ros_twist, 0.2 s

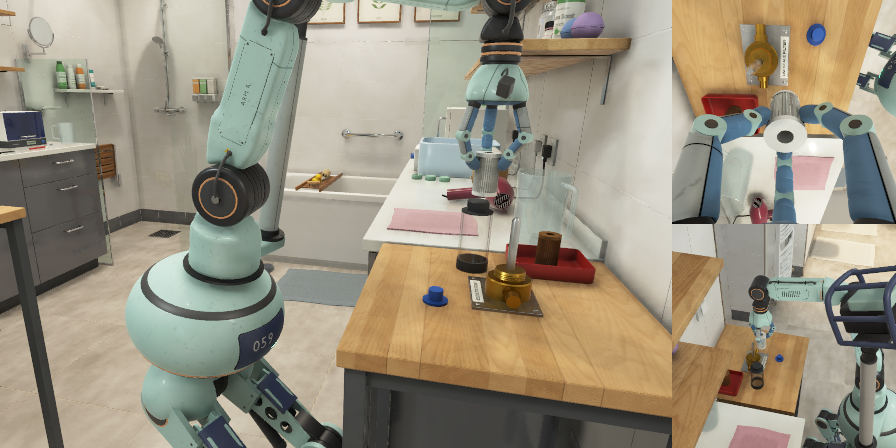R 425 106 221, 0 0 -100, -98 22 1, 33, tips 0 -23 146, 22 13 146, -21 13 146. Base. Camera 564 -656 319, -47 84 -28, 87 49 2

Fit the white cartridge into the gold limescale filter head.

twist: {linear: {x: 0.173, y: -0.062, z: 0.002}, angular: {x: 0.00, y: -0.01, z: -0.40}}
gripper: {position: 0.018}
thumb: {thumb_x: 0.000, thumb_y: 0.000, thumb_z: 0.000}
index: {index_x: 0.000, index_y: 0.000, index_z: 0.000}
middle: {middle_x: 0.000, middle_y: 0.000, middle_z: 0.000}
cmd_vel: {linear: {x: 0.000, y: 0.000}, angular: {z: 0.00}}
